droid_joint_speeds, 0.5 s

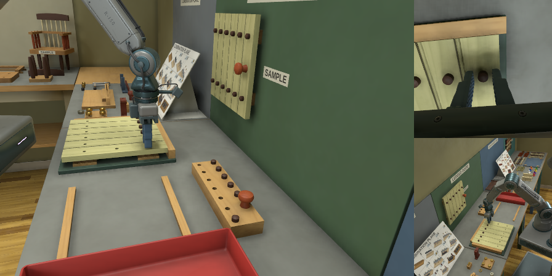R joints -39 38 -28 113 30 36 -20, 508 137 868, 0 0 -100, 21 -98 0, 25. Torso joints 526. Base. Camera 581 -661 1212, 11 92 -38, 99 -10 5

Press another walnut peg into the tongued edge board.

[0.08, -0.05, -0.04, -0.06, -0.06, 0.10, -0.04, 0.77, 0.000, 0.000, 0.000, 0.000]
